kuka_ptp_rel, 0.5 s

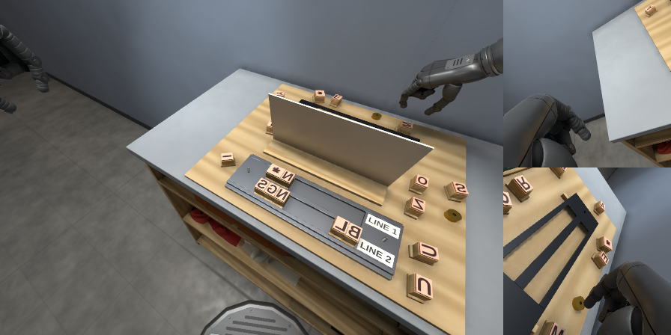R joints 110 51 -95 61 119 -67 -63, 644 -350 959, 22 -10 -97, 43 90 0, 25, tips 15 19 124, 15 75 125, 7 43 74, -10 40 66, -21 39 60. L joints 149 84 -96 110 99 -94 19, 392 397 1106, 0 0 -100, -98 17 0, 25, tips 15 -19 124, 15 -75 125, 6 -43 74, -10 -40 66, -21 -39 59. Torso joints 194. Base. Head 7 42. Camera 148 10 1272, 63 9 -77, 12 -99 -2

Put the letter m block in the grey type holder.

R: PTP_REL {A1 -2.22, A2 -0.03, A3 1.30, A4 -2.69, A5 1.39, A6 -0.79, A7 -5.91}
R: GRIP(25.1)
L: GRIP(25.1)
